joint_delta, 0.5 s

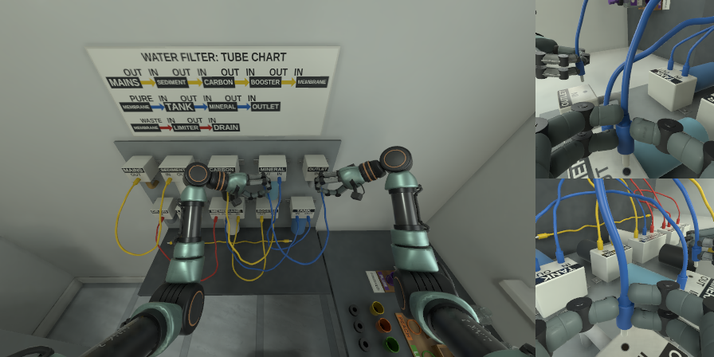R joints 34 20 95 69 -104 -65, 578 -176 426, 19 73 -66, -8 68 73, 6, tips 0 -12 130, 12 10 131, -12 12 131. L joints 29 -6 96 56 -95 -65, 578 -1 426, 20 -88 -43, 9 46 -89, 5, tips 0 12 130, 12 -9 131, -12 -11 132. Torso joints 891. Base. Head 0 41. Camera 139 -1 861, 75 0 -66, 0 -100 0

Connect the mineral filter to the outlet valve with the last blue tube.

R538486444491479479494t500518487i500487492m500484491 L559522409554467484495t500482487i500513491m500517490 B500500500 E500501
